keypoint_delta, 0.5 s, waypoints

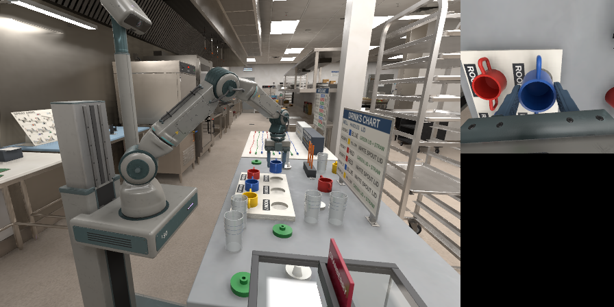R 212 336 1047, -1 100 1, 100 1 -8, 56. Base. Camera 422, 0 26 97, 100 0 0

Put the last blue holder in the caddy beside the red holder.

R504518490505499494496499504 B500500500
